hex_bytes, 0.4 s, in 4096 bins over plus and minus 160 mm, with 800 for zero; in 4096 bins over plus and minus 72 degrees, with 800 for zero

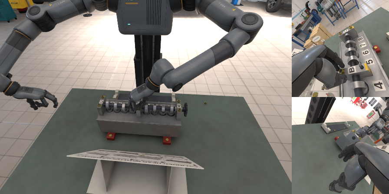R -504 520 488, 0 100 -1, 97 0 25, 72, tips 17 2 124, 28 91 125, 6 91 125, -13 40 67. L -41 511 471, 0 100 0, 97 0 23, 18, tips 17 -30 123, 25 -65 125, 6 -65 124, -13 -40 66. Base. Camera 704, -1 69 72, 100 2 0

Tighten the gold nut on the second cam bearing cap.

8008008008008008004078008008008008008008008008008008008008357B57F980F801742D00800800800800800800800800800800800800800800800
